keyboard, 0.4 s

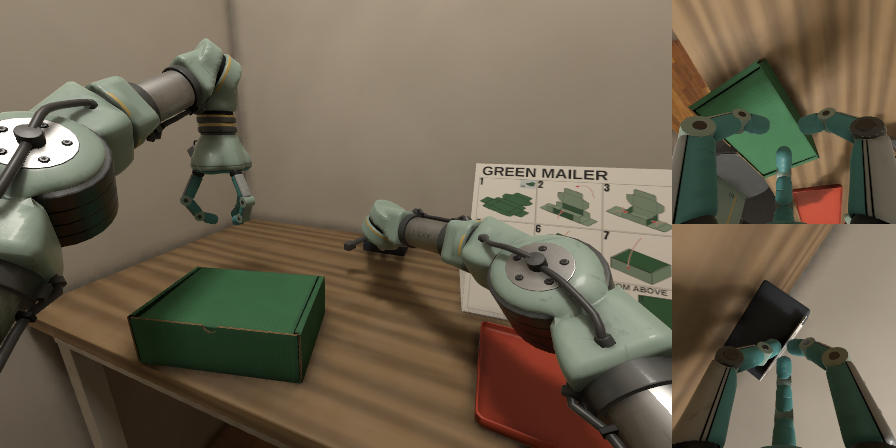R 123 243 720, 12 36 93, 4 -93 36, 11, tips 0 -13 146, 11 6 147, -13 7 147. L -192 150 489, 0 100 0, 16 0 99, 35, tips 0 26 133, 22 -12 133, -22 -13 133. Base. Head 7 17. Camera 1123, 0 30 95, 100 0 0

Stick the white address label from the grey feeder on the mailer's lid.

R> r1 x11 thumb 0 6 0 index -5 -2 1 middle 5 -3 0
